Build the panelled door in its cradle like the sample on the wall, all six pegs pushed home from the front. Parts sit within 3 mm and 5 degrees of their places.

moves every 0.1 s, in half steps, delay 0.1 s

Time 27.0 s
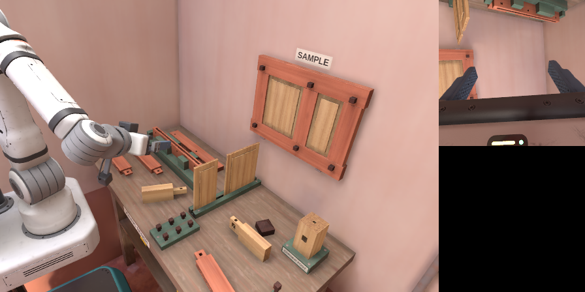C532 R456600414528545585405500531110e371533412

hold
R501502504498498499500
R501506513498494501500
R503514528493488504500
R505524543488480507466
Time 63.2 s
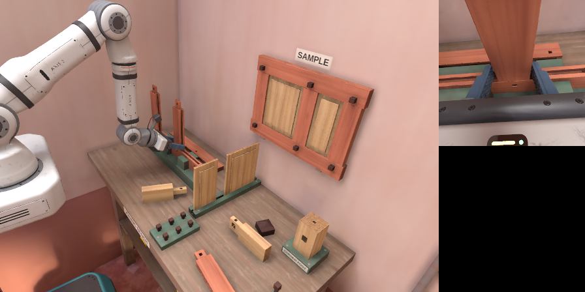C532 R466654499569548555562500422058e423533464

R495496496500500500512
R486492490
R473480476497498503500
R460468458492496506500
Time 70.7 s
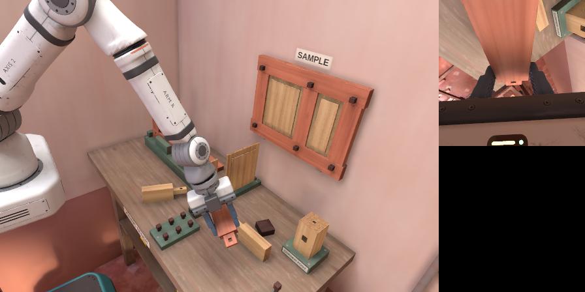C532 R511642376540590484591463521050e434511392

R470432593533516484500
R470440595535516485500
R471444598537516487500
R471450600539516488500
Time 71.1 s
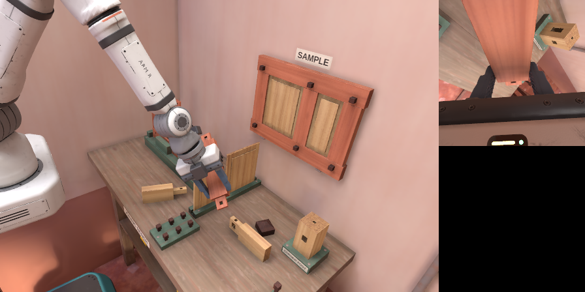C532 R505625396551586500586449497050e421500398

R471456600538516490500
R471464598538514492500
R473470598539514492500
R473478598539512492500
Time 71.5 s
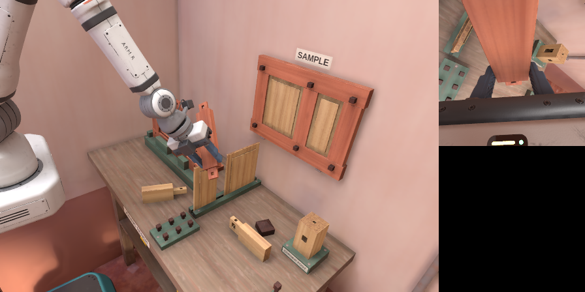C532 R499616416559580515580446473050e411494403

R473484596539512494500
R476494595538512496500
R479506592540512497500
R484522589540512498500
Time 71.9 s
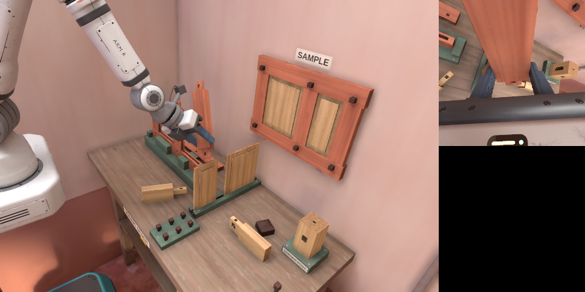C532 R494612436564571530574453452050e408492408

R488534588541512501500
R489548586541512503500
R488558582538512504500
R487568577538512506500
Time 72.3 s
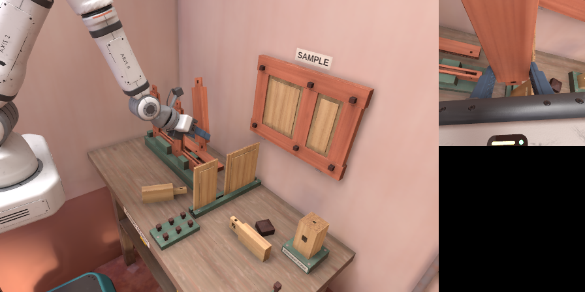C532 R491619454567561543569469434050e416498417

R484576574537510508500
R481578563533510507500
R480572550529508508500
R485554533519506505500
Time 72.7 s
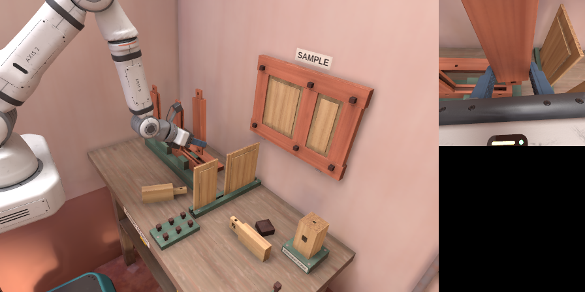C532 R488634469568552551564491424050e429513430

R489536516510502503500
R495516505
R498504501502500501500
hold
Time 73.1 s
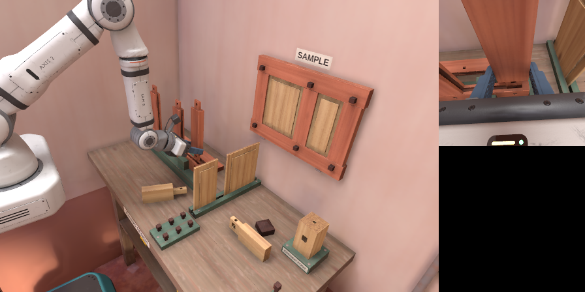C532 R486642473568549554562500422050e435522436

hold
R501506498
R501514498
R500516500501498498500
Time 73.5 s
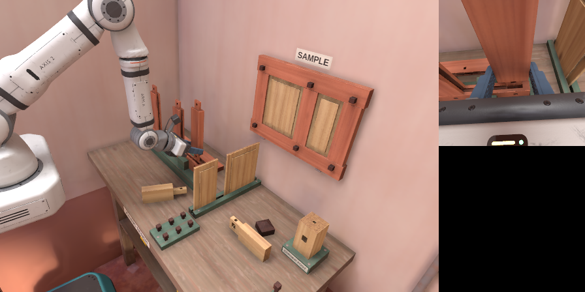C532 R486643473568549554562500422050e435522436

R500514500
R500510500
R500508500
R498506499
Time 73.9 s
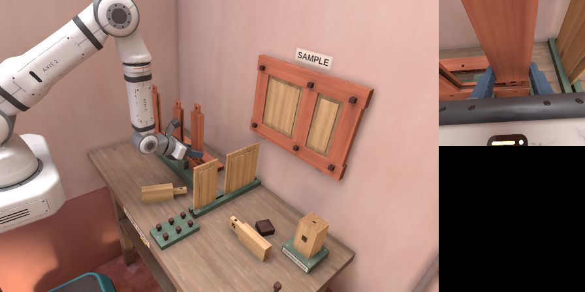C532 R486646473568548555563500422050e438525437

R499506498
R499508498
R501508498
R500508500
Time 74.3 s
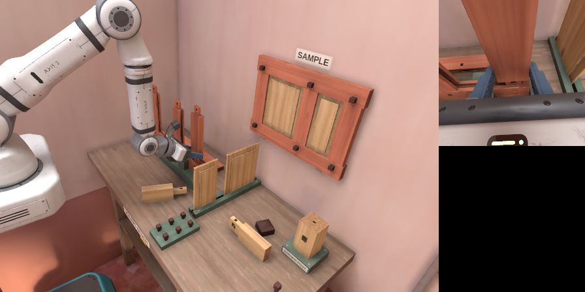C532 R486648473568548555563500422050e439527437

R499510502
R499514502
R500518500
R498522499
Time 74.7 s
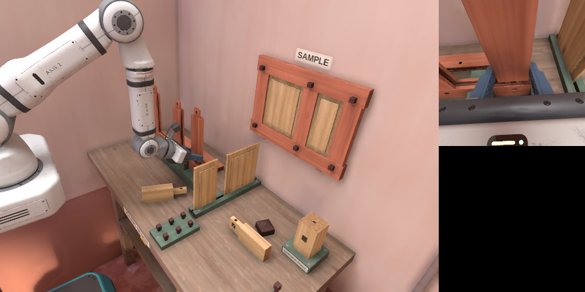C532 R486650473568549555563500422050e440529438

R498522499
hold
R500504500
hold
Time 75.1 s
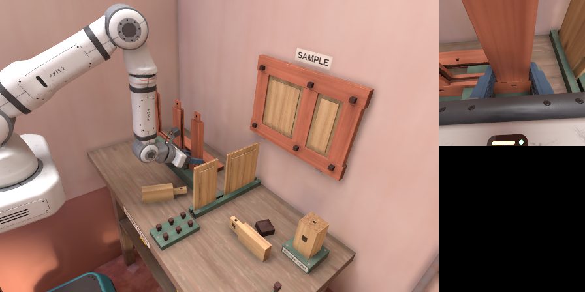C532 R486654473568548555563500422050e442533439

hold
R500502500499500502510
R500502500499500502508
hold
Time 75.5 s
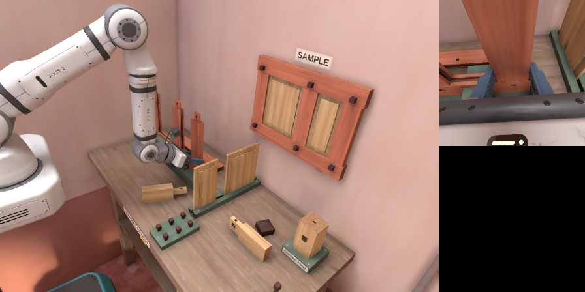C532 R486654473568548555563500422050e442533439

hold
R495496496500500500511
R488492491
R477480479
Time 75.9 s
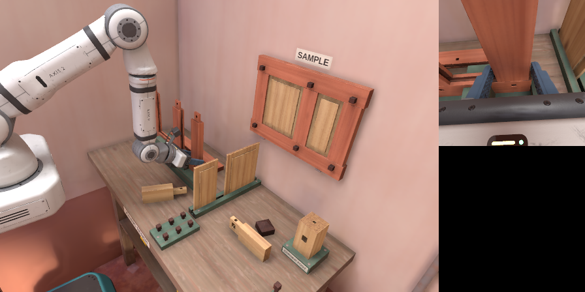C532 R486654473568549555563500422058e442533439

R464462465498502501500
R459444452493504504500
R462428442488506507500
R474416437485506510472
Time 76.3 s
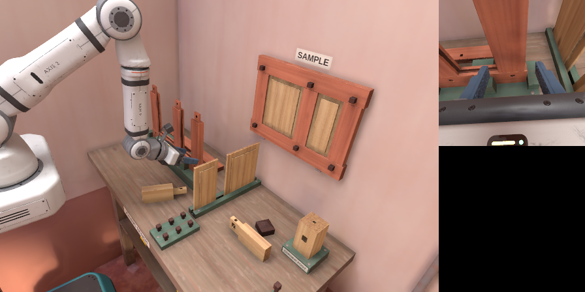C532 R479647467568551553562499421070e438524435

R488410437482510514500
R502412438479512515500
R515418444477512515500
R527428447477512516500
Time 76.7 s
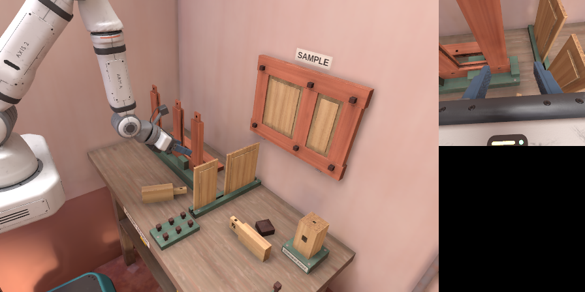C532 R476630454566562542557495418061e420502422

R534436451476512518500
R539446457478512521500
R540458459477510525500
R542474460478506527500
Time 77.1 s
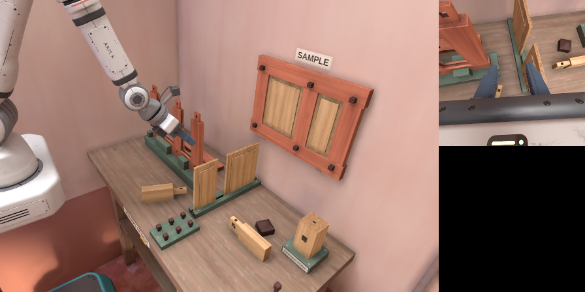C532 R481618445561574528552488415042e404491414

R540488467481498532500
R537506471487494534500
R533526478497488532500
R526544480501488527500
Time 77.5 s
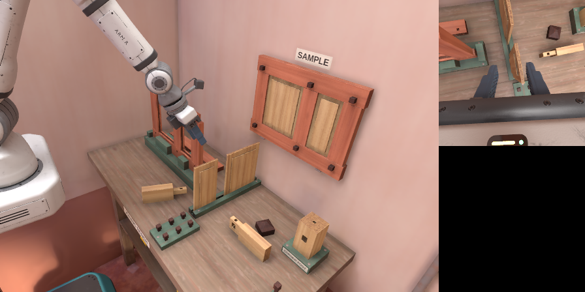C532 R490613437543589515554488417042e406492412

R520556487505488520500
R512554493505492512500
R507544496505494505500
R503526497
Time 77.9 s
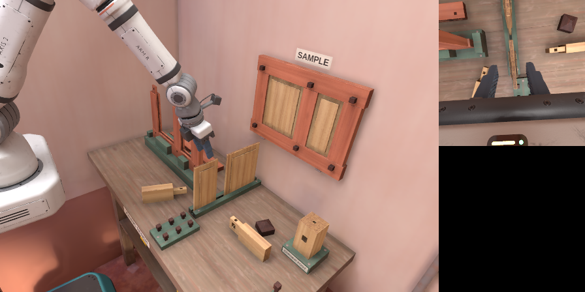C532 R495623435527594520561499421042e418499411

R499512498
hold
hold
hold
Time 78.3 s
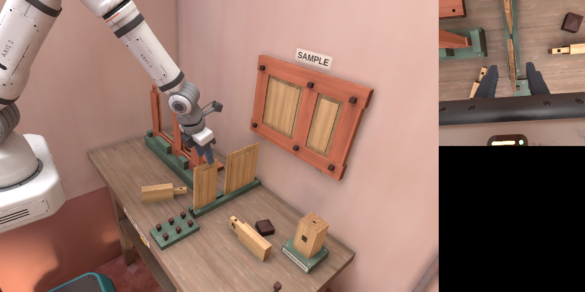C532 R495627434526594521562500422042e421501411

R502512501499500502500
R501528502
R501550502499500502500
R500562500499500502500
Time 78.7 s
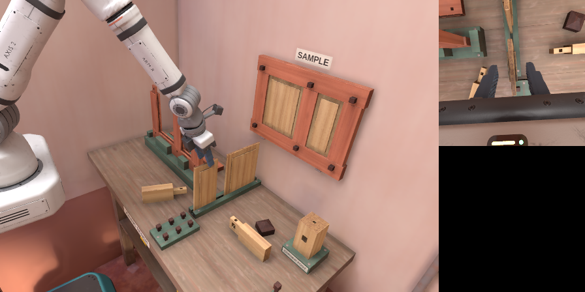C532 R495631435526594521562500422042e423502411

R498554499
R498536499
R498516499
hold
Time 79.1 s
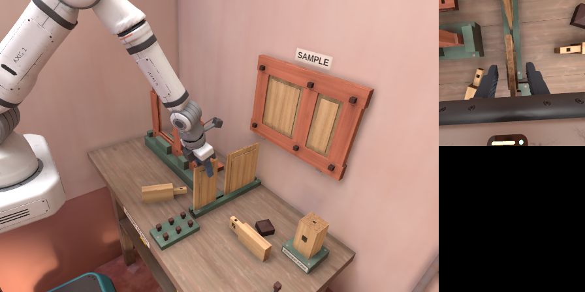C532 R495640435525595521562501422042e429508412

hold
R500500500500500500460
R500500500500500500460
R500500500500500500460
R500500500500500500462
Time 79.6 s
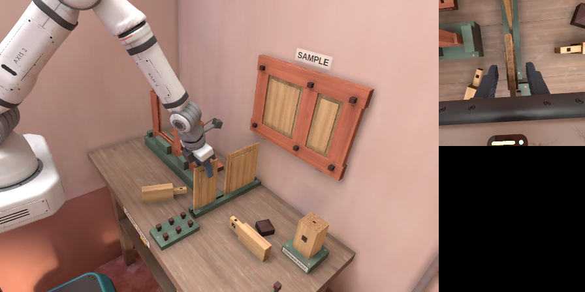C532 R495641435525595521562501422038e430508412

hold
hold
hold
hold
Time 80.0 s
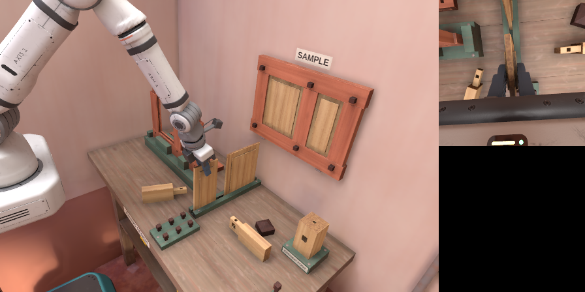C532 R495641435525595521562501422016e430508412

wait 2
R500488500
R500474500
R499448504500498500500
R500424508501494498500
R502402517501486496500
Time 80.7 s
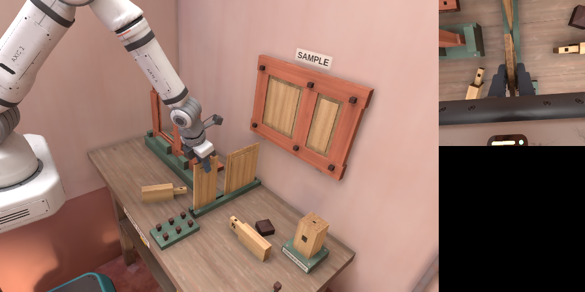C532 R495636435525595521563501422016e427505412

R501390525502478494500
R500386531502474492500
R497386534502472492500
R496388536502470492500
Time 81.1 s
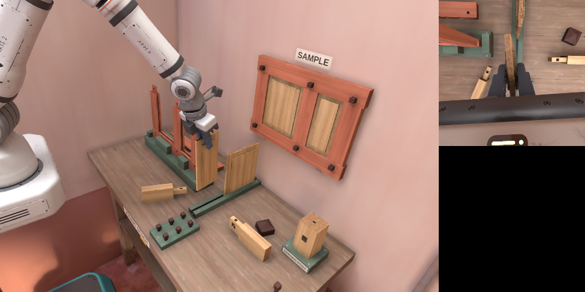C532 R495618438525594524571499429016e414496411

R497388541502468492500
R496390545502468494500
R493392548500466494500
R491394554500464494500
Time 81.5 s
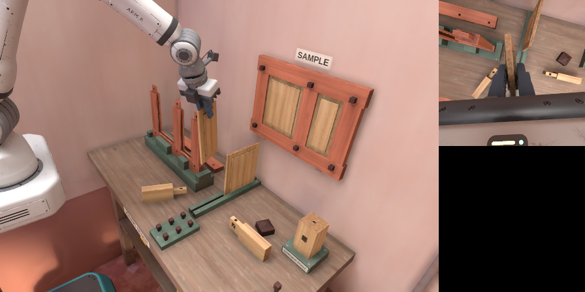C532 R494592447523592531586496449016e403491410

R489396555500464492500
R487400556500462494500
R483404555499462496500
R480414557499460498500
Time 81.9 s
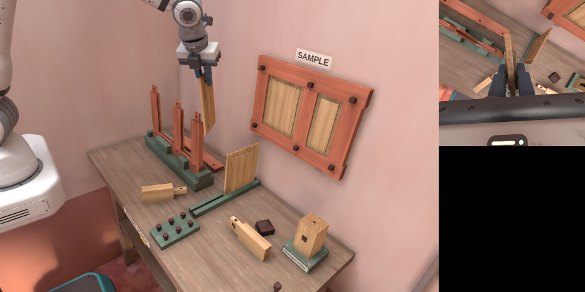C532 R492571458519591536596491472016e397488410

R477422554499460498500
R473432553498460499500
R472442548499460502500
R473458546499460504500
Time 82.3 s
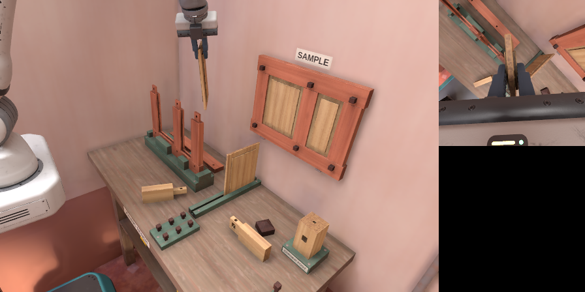C532 R488556468511592538599489496016e396488413

R472472542497460503500
R472488540495460503500
R473504536495460505500
R477524531494460507500
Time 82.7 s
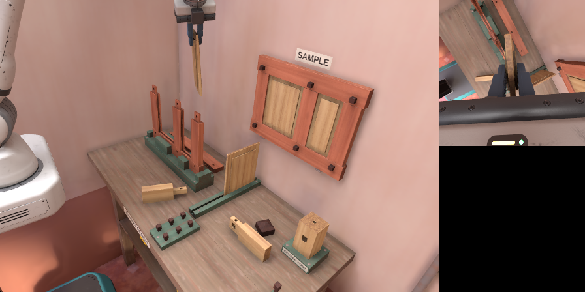C532 R482548478497593537596492528016e400490417

R478542527494462507500
R479556523495464505500
R483560518495470503500
R489550511497480503500
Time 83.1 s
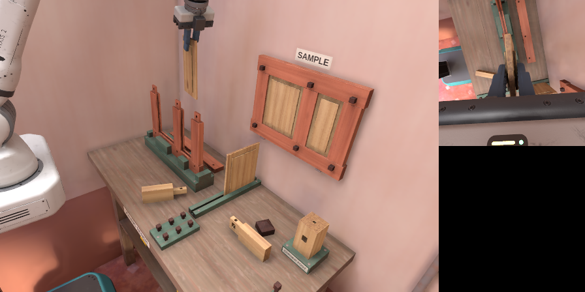C532 R477556484484594530585498553016e405494422

R493534504499488504500
R496516499
hold
R500498500
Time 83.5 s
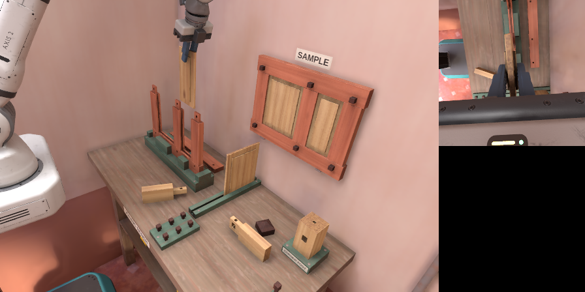C532 R475564486478594526578501562016e408496425

hold
R500500500
R500502500499500498500
R498504501497500497500
R498510501
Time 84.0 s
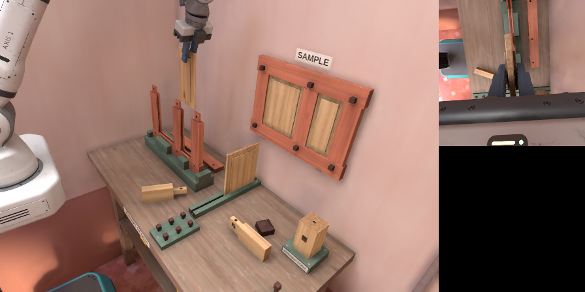C532 R475565486479594526578500562016e408496425

R498518501
R500526500
R500530500
R498528499
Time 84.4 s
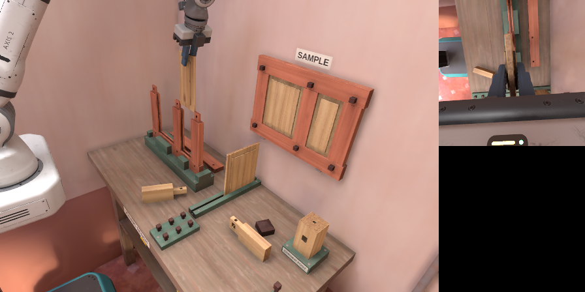C532 R475567486480595525578500562016e408496425

R499522498
R501516498
R500512500
R500514500
